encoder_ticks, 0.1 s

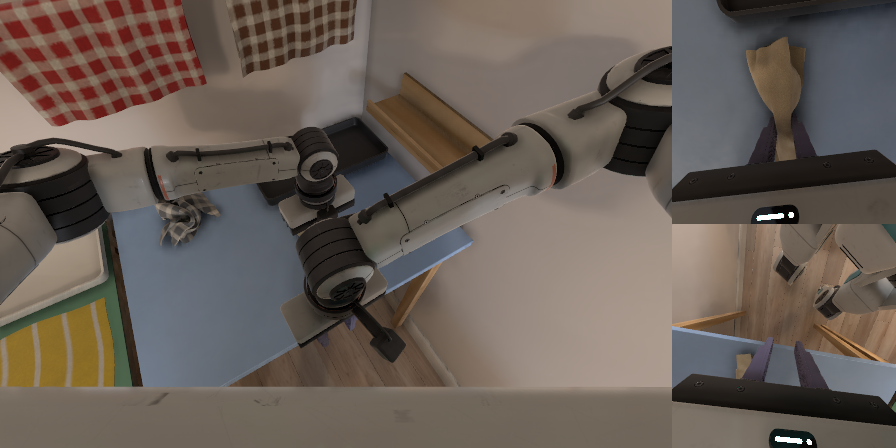R joints 87 9 -111 118 77 -73 80, 273 0 66, 0 0 -100, -52 85 -1, 40. L joints 70 14 -93 79 73 -78 -81, 467 32 15, 0 -1 -100, 52 -85 0, 24. Torso joints 378. Base. Head 0 56. Camera 141 0 575, 56 0 -83, 0 -100 0
3041,2147,781,3389,2923,1223,2959,40,2847,2207,987,2947,2873,1155,1125,24,378,0,0,2048,2048,2684

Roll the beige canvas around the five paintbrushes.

3041,2147,781,3389,2923,1223,2959,40,2849,2207,988,2950,2875,1153,1126,23,378,0,0,2048,2048,2684
